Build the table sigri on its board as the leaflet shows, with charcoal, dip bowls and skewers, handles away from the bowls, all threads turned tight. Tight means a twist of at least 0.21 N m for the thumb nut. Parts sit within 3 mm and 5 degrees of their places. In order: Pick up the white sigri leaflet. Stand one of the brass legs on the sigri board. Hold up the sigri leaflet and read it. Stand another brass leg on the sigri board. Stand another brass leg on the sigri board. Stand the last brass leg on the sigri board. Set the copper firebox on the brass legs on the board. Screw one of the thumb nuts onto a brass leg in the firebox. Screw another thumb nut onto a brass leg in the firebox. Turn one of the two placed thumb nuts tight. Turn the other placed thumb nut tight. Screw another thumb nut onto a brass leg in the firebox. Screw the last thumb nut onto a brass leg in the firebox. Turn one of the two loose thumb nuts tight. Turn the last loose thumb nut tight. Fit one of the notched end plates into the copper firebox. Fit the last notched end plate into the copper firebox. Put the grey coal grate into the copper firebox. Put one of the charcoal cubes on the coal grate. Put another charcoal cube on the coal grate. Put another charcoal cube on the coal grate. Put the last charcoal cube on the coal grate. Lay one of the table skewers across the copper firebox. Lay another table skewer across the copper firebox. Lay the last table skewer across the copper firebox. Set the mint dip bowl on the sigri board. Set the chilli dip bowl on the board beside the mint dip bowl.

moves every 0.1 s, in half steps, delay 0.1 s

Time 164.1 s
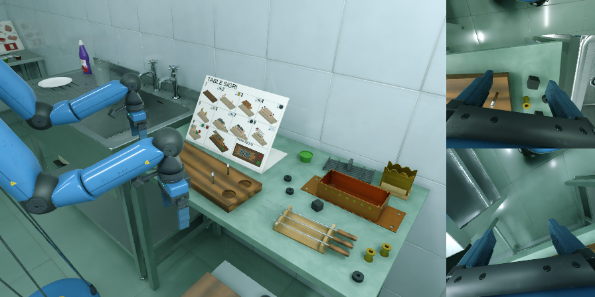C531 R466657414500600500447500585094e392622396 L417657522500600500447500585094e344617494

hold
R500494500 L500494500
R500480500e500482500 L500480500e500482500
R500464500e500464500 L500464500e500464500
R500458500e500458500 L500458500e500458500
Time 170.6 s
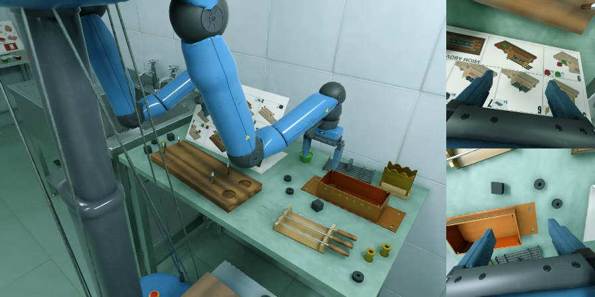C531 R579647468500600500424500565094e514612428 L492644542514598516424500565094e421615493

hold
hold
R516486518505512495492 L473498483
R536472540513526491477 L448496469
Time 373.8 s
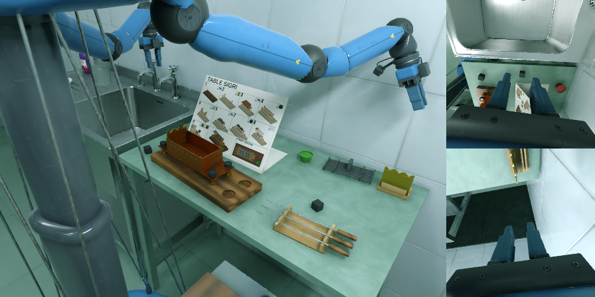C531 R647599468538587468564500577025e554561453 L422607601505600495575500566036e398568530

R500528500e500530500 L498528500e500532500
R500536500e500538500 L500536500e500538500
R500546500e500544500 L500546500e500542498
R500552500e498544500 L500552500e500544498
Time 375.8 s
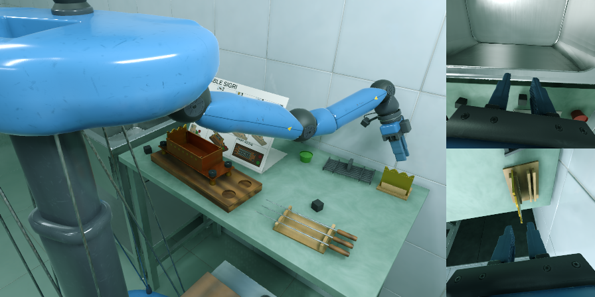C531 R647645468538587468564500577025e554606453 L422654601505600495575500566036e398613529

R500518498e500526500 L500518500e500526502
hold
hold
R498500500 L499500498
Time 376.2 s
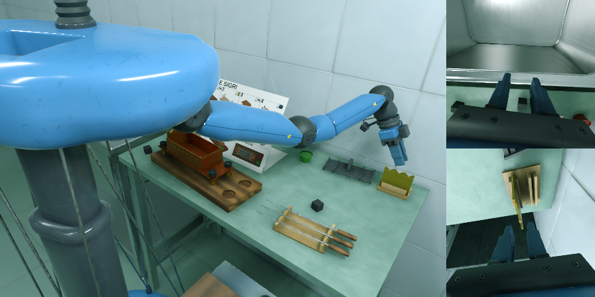C531 R647648468538587468564500577025e554611453 L422657601505600495575500566036e398618530

hold
hold
R502524499
R503546495
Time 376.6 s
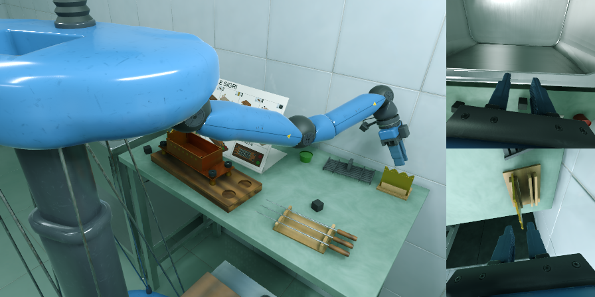C531 R647649468538587468564500577025e554611453 L422657601505600495575500566036e398619530

R503552495500498500500
R502544499502498500475
R500526500
R500508500
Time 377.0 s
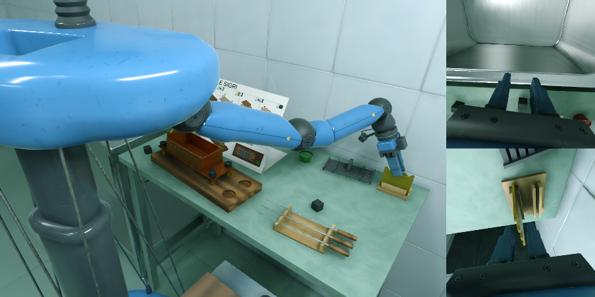C531 R648660468538587469564500577025e553613452 L422657601505600495575500566036e398619530

hold
hold
R498500500
hold
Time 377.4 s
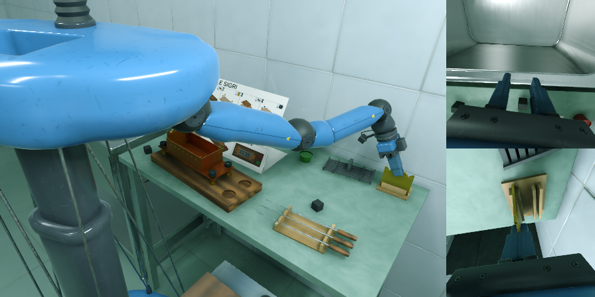C531 R648660468538587469563500577004e553613452 L422657601505600495575500566036e398619530

hold
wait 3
R500494500e500492502 L500494500e500494500
R500484500e500482502 L500484500e500484500
R500470500e500472502 L500472500e500474500
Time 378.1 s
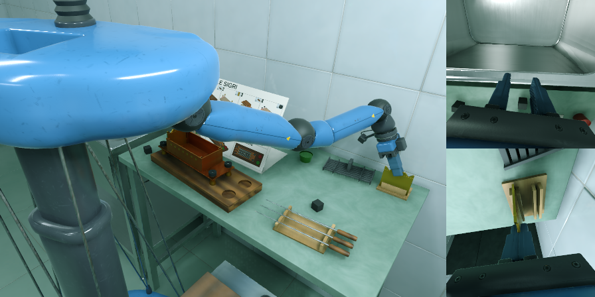C531 R648659468538587469563500577004e553613452 L422656601504600495575500566036e398618530

R498460500e500464500 L498464500e500466500
R498450500e500460502 L499454498e500460500
R498444500e500458502 L499450498e500458502
R500448500e500458500 L498452500e500458502
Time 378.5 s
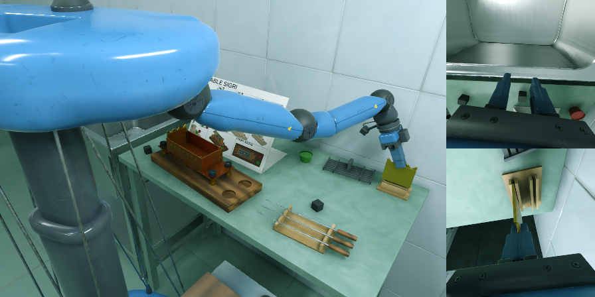C531 R648650468538587469563500577004e553605452 L422647601505600495575500566036e398611530

R500460500e500460500 L498460500e500460500
R500460500e500462500 L500460500e500460500
R499458498e500464500 L500462500e500462500
R499460498e500464500 L498464500e500462500
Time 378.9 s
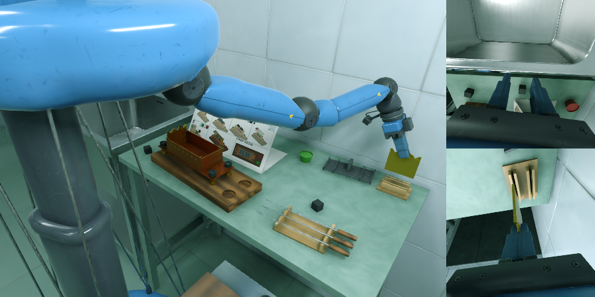C531 R648641468538587469563500577004e553596452 L422638601505600495575500566036e399601530

R498460500e500462502 L499460498e500462500
R498460500e500462502 L499460498e500462500
R498460500e500462502 L500464500e500462500
R500460500e500462500 L498464500e500462500
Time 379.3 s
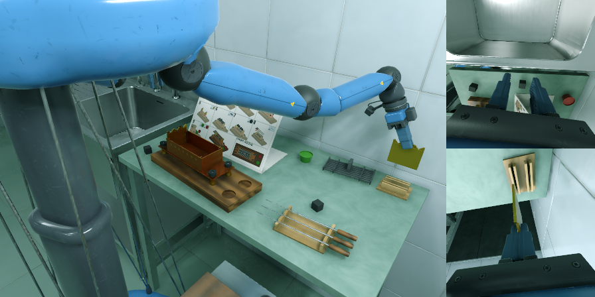C531 R648632468538587469563500577004e553588452 L422629601505600495575500566036e399593530

R500462500e500462502 L498462500e500462500
R498460500e500462500 L498462500e500462500
R498456500e500462500 L498460500e500460500
R498458500e500460502 L498460500e500462500
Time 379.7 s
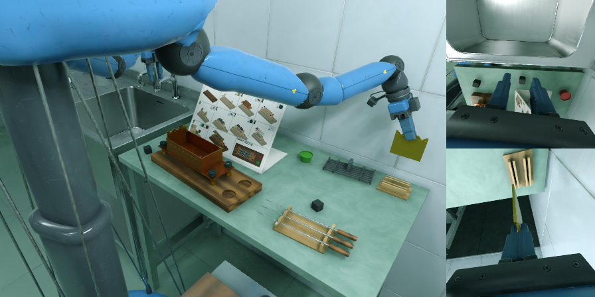C531 R648624468538587469563500577004e553579452 L422621601504600495575500566036e398584530

R498460500e500462500 L500462500e500462500
R500460500e500462500 L500462498e500462500
R500460500e500462500 L500460498e500462500
R498462500e500462500 L498464500e500464500
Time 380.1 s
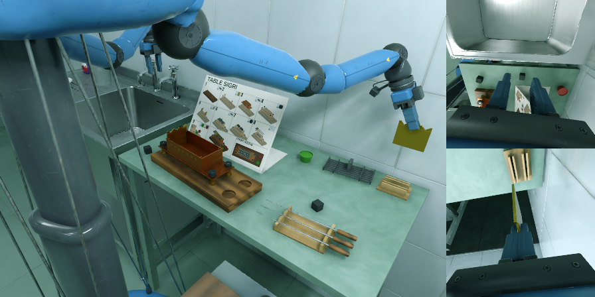C531 R648615468538587469563500577004e553571452 L422612601505600495575500566036e399576530

R498470500e498464500 L498472500e499466498
R498480500e498474500 L498484500e499476498
L498494500
hold
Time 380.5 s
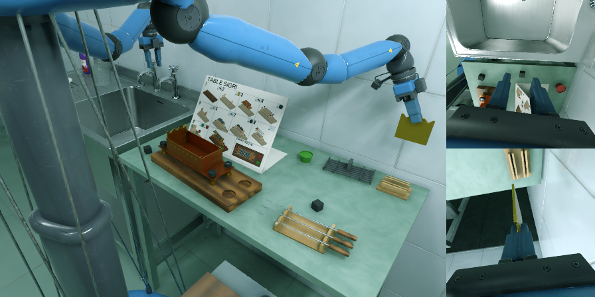C531 R648610468538587469563500577004e553563452 L422607601505600495575500566036e398568530

hold
hold
hold
R475498500500494498500
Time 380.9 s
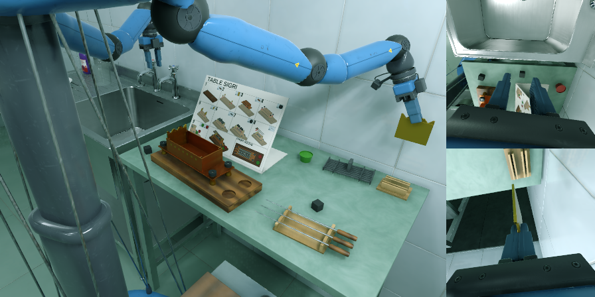C531 R648610468538587469563500577004e553563452 L422607601504600495575500566036e398568530

R450500502500486498500
R435504505498484500500
R418504507498480500500
R401510509500474500500
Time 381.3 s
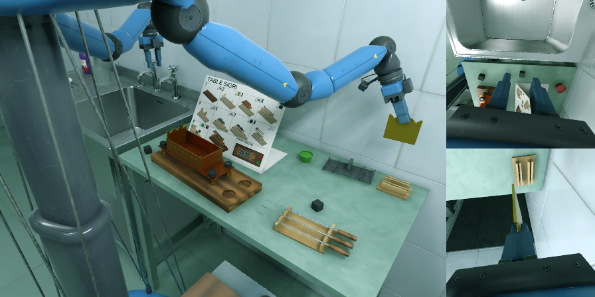C531 R637611469542587473555499584004e545578450 L422607601504600495575500566036e398568530

R394514511500472500500
R395512509498474501500
R397512510498474501500
R396514512500472500500
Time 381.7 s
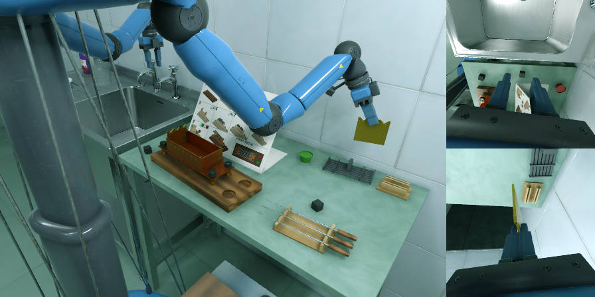C531 R614614471547587482536499593004e527597445 L422607601504600495575500566036e398568530

R394514511500472500500
R394512511500472502500
R394512511500472500500
R394512511500474500500
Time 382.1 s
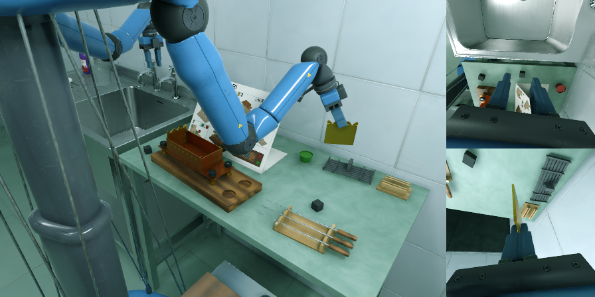C531 R591617474550587493515499599004e510608439 L422607601504600495575500566036e398568530

R394514511498472501500
R396514512500472502500
R394512511500472500500
R394512511500472500500
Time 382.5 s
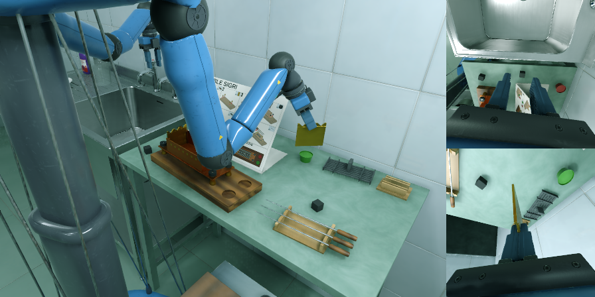C531 R568620477550587503494499600004e494614431 L422607601504600495575500566036e398568530

R394514511500472500500
R392514513500472500500
R392512513500472500500
R394512511500472502500
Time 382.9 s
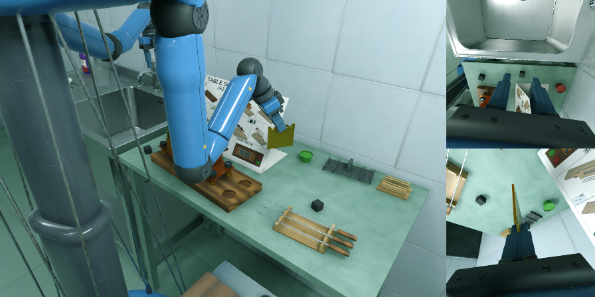C531 R544623480549586514473500596004e480617418 L422607601504600495575500566036e398568530

R394514511500472502500
R394514513500472502500
R392514513500472500500
R392514511502472500500
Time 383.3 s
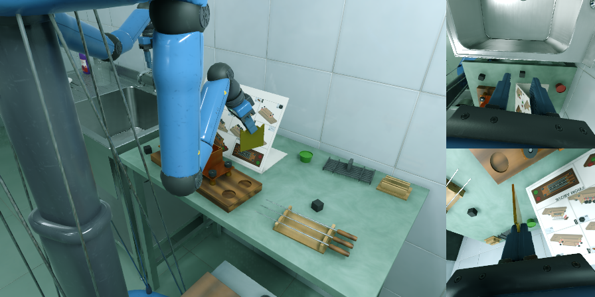C531 R521625482545586523453500588004e474616405 L422607601504600495575500566036e398568530

R392514511501470502500
R394512511500472502500
R401512511500474502500
R418512509500478502500
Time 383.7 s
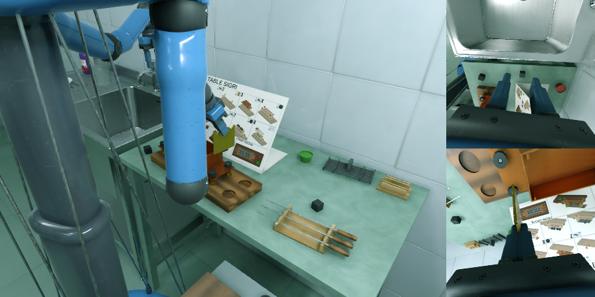C531 R498628485539586532436500577004e479614395 L422607601505600495575500566036e398568530

R453508505500488500500
R485502501500496500500
hold
hold
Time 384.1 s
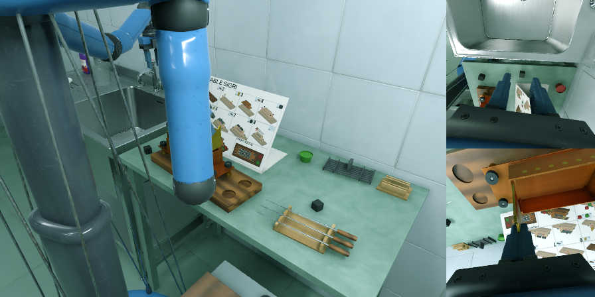C531 R489630486536586535430500571004e483614395 L422607601505600495575500566036e398568530

hold
R497506497498500501500
R495516497
R496526499
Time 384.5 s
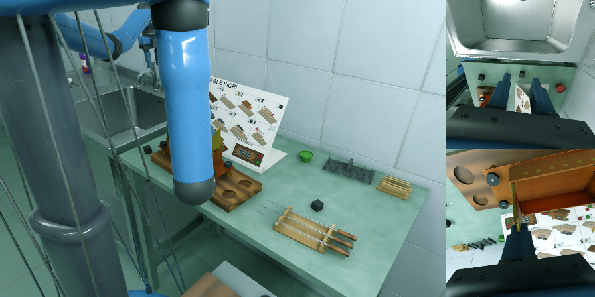C531 R489631485535587534430500571004e482614395 L422607601505600495575500566036e398568530

R498534500
R499544498
R499546498
R499540498
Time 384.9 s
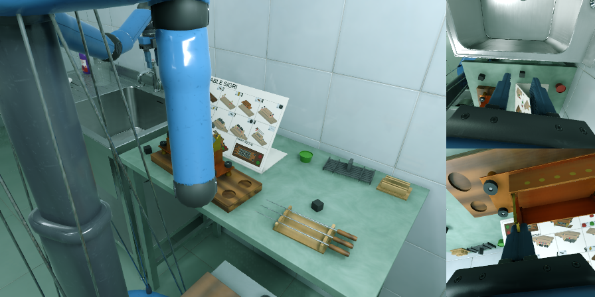C531 R489640486536587535430500571004e483613391 L422607601505600495575500566036e398568530

R499530498
R499516498
hold
hold
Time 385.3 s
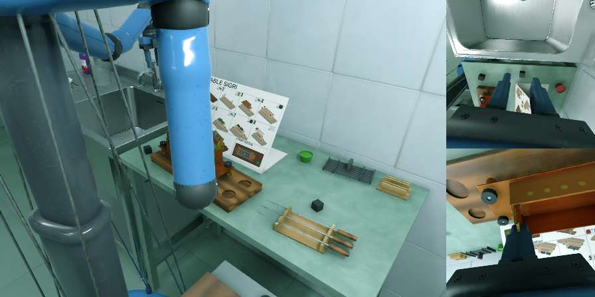C531 R489645485535587534430500571004e484613389 L422607601505600495575500566036e398568530

R498500500500500502512
hold
R498500500500500500500
hold
hold
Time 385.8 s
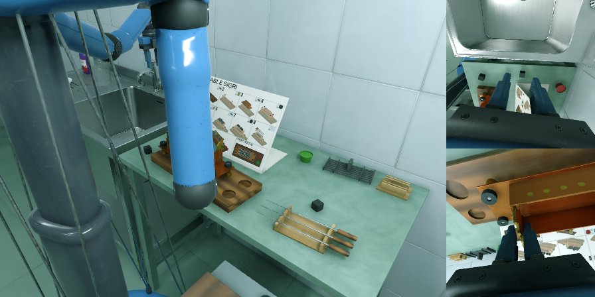C531 R489646485535587534430500571016e484613389 L422607601505600495575500566036e398568530

hold
R500468498
R504438499
R528436503500498500500
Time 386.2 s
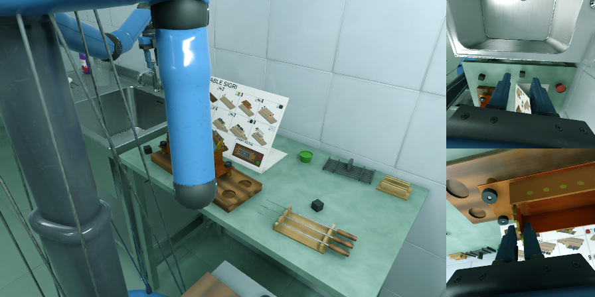C531 R489643485535587534430500571016e483613390 L422607601505600495575500566036e398568530

R556450507500496500503
R580478509
R598504512500496500500
R604518511500494498500
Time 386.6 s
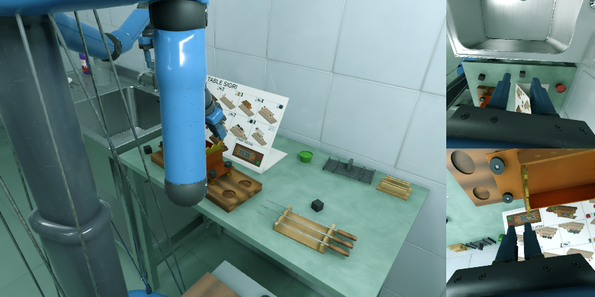C531 R500632487534587535428500570016e477614393 L422607601505600495575500566036e398568530

R602522511500496498500
R602524513500496498500
R602524513500494498503
R602522513
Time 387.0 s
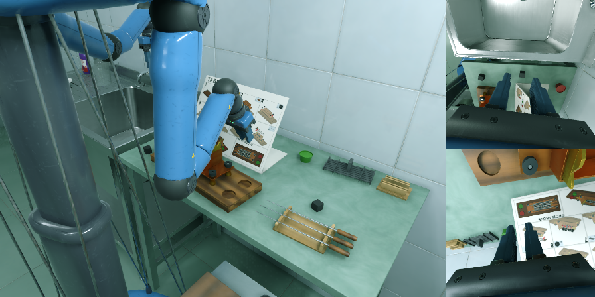C531 R523637489532587537426500567019e471615401 L422607601505600495575500566036e398568530

R602522513500496498500
R602522511500494498500
R602522511500494500500
R602522513500496500500
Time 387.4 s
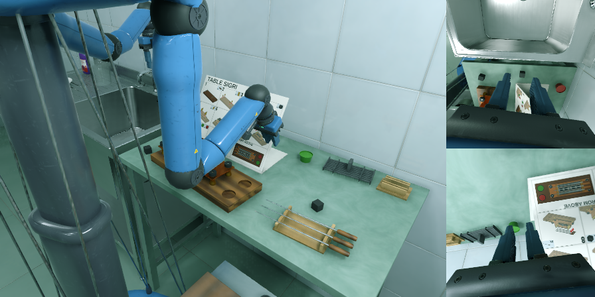C531 R546642492531587538423500564022e476617414 L422607601505600495575500566036e398568530

R602524513500496498504
R600524512500496498500
R600522512498496500505
R600522512498494500500
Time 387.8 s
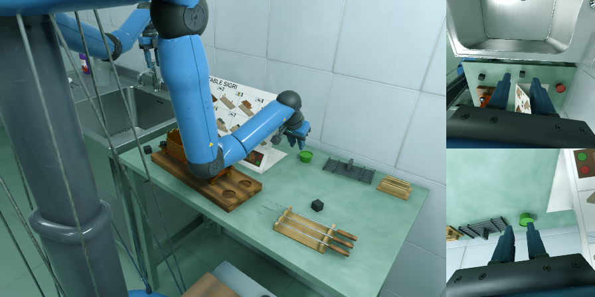C531 R569647494530587540420500561026e489616425 L422607601505600495575500566036e398568530

R602522513
R602522513500496500500
R600522514500494500500
R600522514500494498500
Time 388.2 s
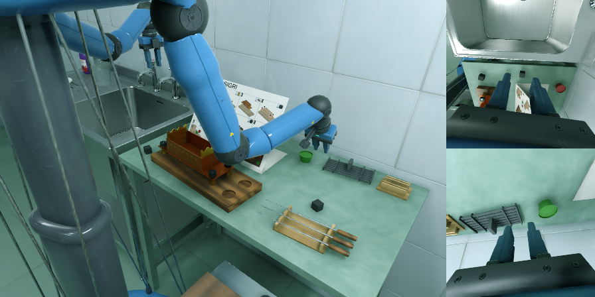C531 R592652497528587540418500557027e507611433 L422607601505600495575500566036e398568530

R598522514500496498503
R592520512500496500500
R578516511500496500500
R544508507
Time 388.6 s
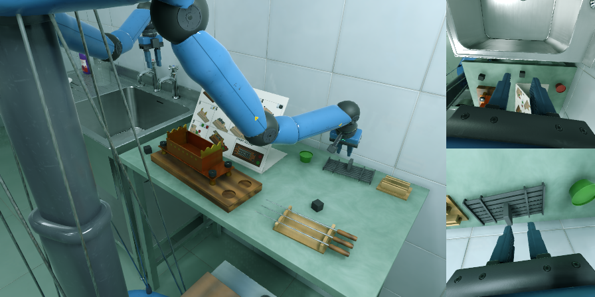C531 R614657500527587542416500554027e527599440 L422607601505600495575500566036e398568530

hold
hold
R495500503
hold
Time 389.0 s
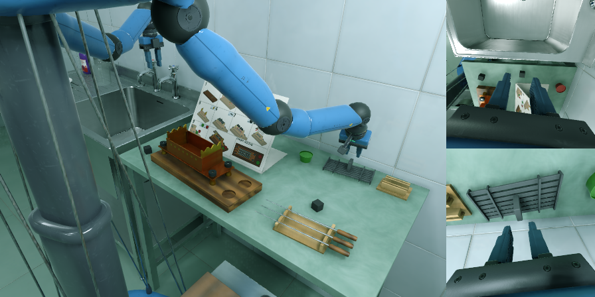C531 R620658500527587542415500553030e533594442 L422607601504600495575500566036e398568530

hold
hold
hold
hold
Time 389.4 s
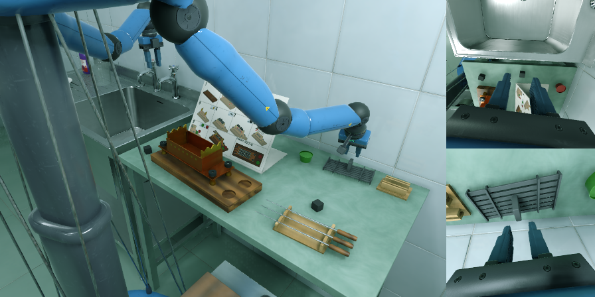C531 R620658501527587542415500553030e533594442 L422607601505600495575500566036e398568530

hold
hold
hold
R501522496
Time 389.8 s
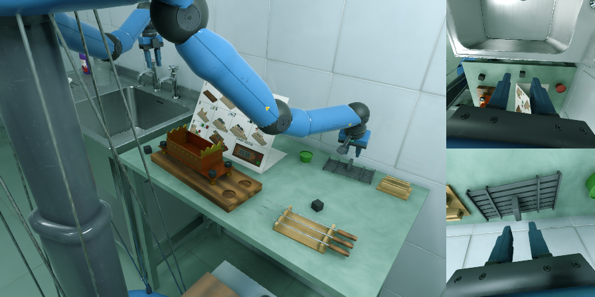C531 R620658501527587542415500553030e533594442 L422607601505600495575500566036e398568530

R501544494
R501548496
R502542499500500500470
R502526499
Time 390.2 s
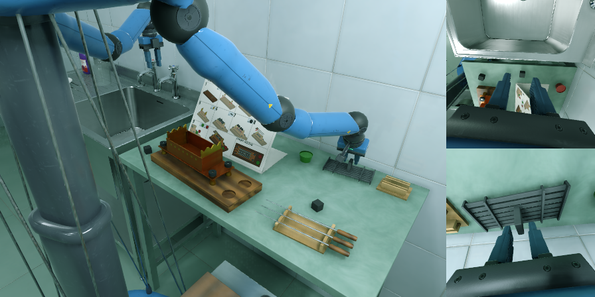C531 R620667500526587542415500553030e535592443 L422607601505600495575500566036e398568530

hold
R498500500
hold
hold
hold
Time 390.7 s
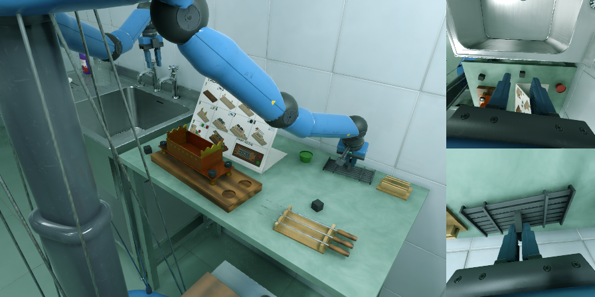C531 R620670500527587542415500553012e537590444 L422607601505600495575500566036e398568530

hold
R491472496500502500500
R480446491500504500500
R465436485500506498500
R446440478502510499500
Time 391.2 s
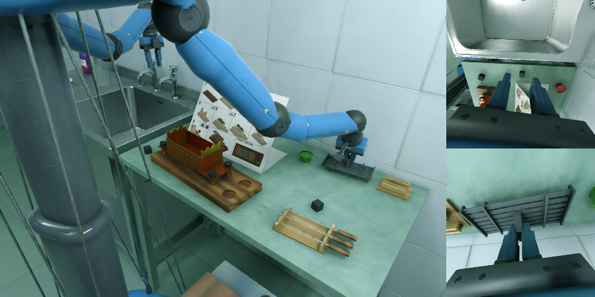C531 R617663498527587541417500555012e531595441 L422607601504600495575500566036e398568530

R434440474502512499500
R429436470500512498500
R424436467500514498500
R422438466500514498500
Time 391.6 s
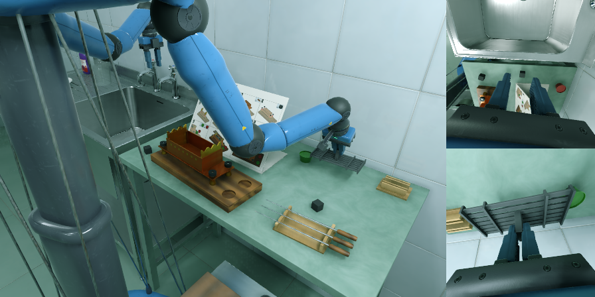C531 R602650492531587538422500563012e515607434 L422607601504600495575500566036e398568530

R421438468500514498500
R421436468502514499500
R416440471502514499500
R411448478500512498500
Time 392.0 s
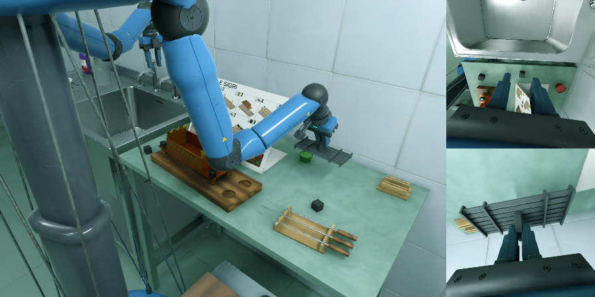C531 R584638485536587535430501571012e499614428 L422607601504600495575500566036e398568530

R406456487500508498500
R400464498500506500500
R397476508
R397488516
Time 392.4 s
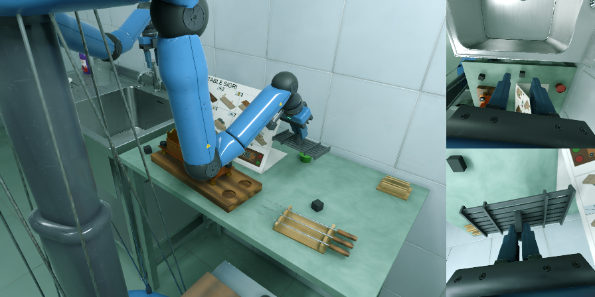C531 R562630483538587532434502575012e486616422 L422607601504600495575500566036e398568530

R398494522502498499500
R397494524
R397496524502496500500
R395496524
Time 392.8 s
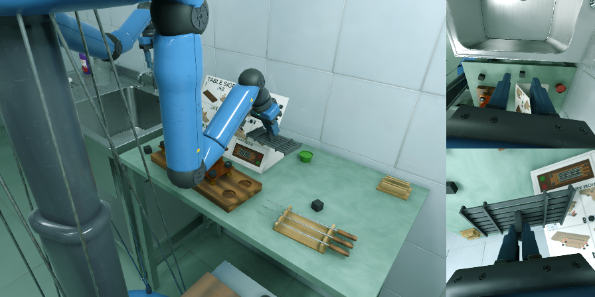C531 R539629487539586532434502575012e476617413 L422607601504600495575500566036e398568530

R395496524
R397496524501498502500
R397496526501496502500
R395496524502496500500
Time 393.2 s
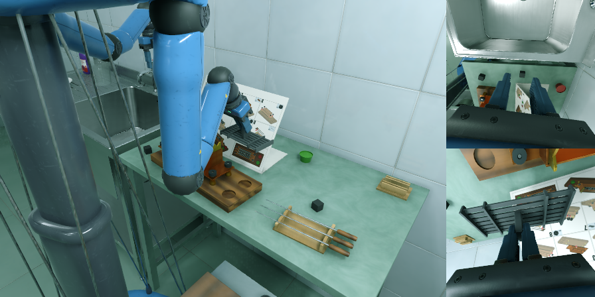C531 R517629493537587533433501574012e475616406 L422607601504600495575500566036e398568530

R395496524
R395496524502496500500
R395498526
R395498526501498502500
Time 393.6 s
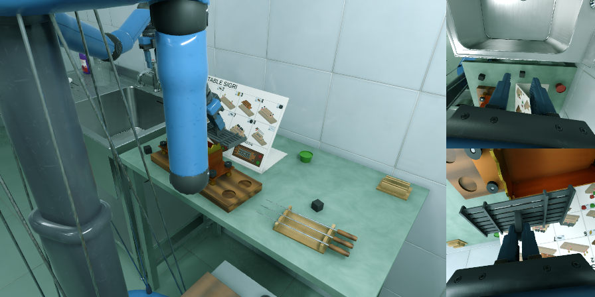C531 R494629498537586534431501572012e479616407 L422607601504600495575500566036e398568530

R402500523
R415502520500498502500
R439502514
R471500507502498500500
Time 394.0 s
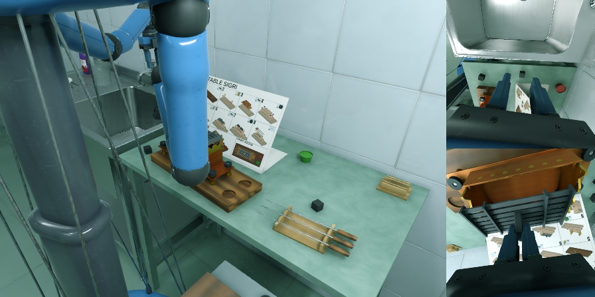C531 R474630502536587534430501572012e478617416 L422607601505600495575500566036e398568530

hold
hold
hold
R498496500
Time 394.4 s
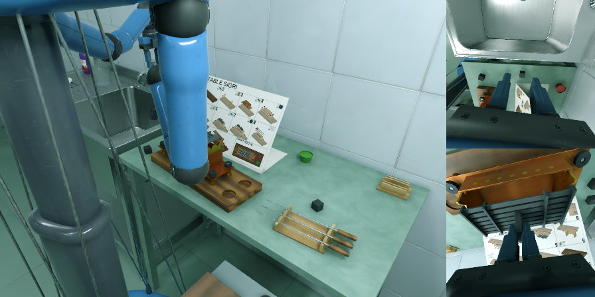C531 R472630503536587535430500571012e478617417 L422607601505600495575500566036e398568530

R498504500
R498520500
R499532498
R500536498
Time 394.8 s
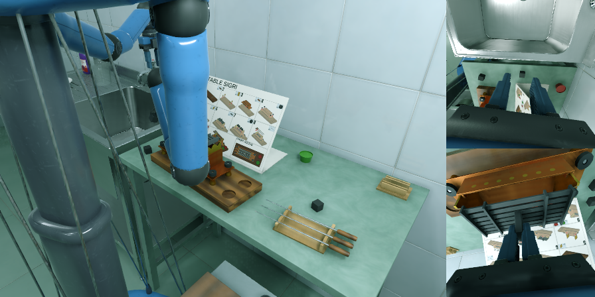C531 R472634503536587535430500571012e478617416 L422607601505600495575500566036e398568530

R500534498
R499532498
R498536500
R498544500
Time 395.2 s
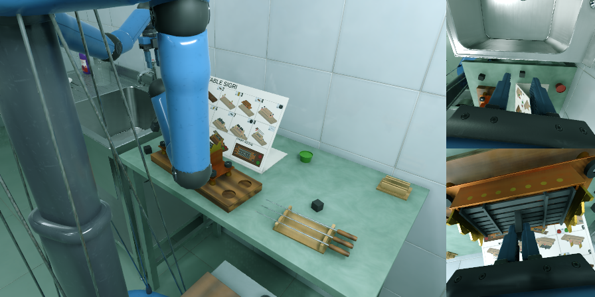C531 R472642503536587535430500571012e480617413 L422607601504600495575500566036e398568530

R500546498
R500542498
R500530498500500500510
R499512498
